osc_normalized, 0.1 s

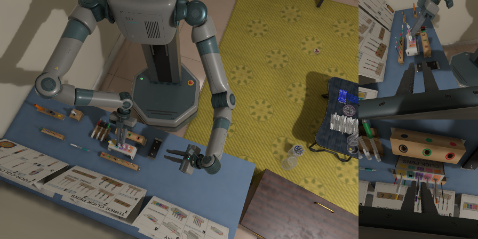R 612 -102 107, 60 -16 -79, 25 97 0, 13. L 666 163 175, -21 -79 -57, -97 26 0, 20. Base. Camera 958 301 1552, -33 -7 -94, -11 99 -4

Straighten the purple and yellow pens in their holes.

[0.001, 0.000, -0.003, 0.000, 0.000, 0.000, 0.79, 0.000, 0.000, 0.000, 0.000, 0.000, 0.000, 0.69, 0.000, 0.000, 0.000]
